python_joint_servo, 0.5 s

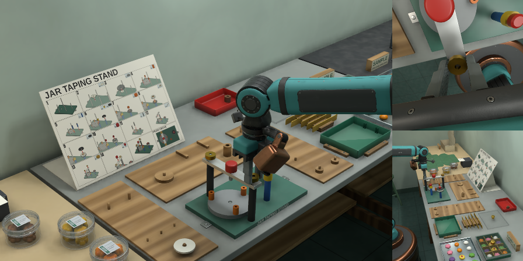R joints -12 -17 119 0 79 -156, 468 88 138, 0 0 -100, -20 -98 0, 28. Base. Camera -201 1247 997, 52 -71 -48, -81 -59 0
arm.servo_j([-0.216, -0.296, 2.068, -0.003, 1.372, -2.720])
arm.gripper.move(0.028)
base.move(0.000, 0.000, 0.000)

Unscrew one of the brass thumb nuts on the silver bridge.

arm.servo_j([-0.215, -0.296, 2.069, -0.003, 1.373, -2.725])
arm.gripper.move(0.043)
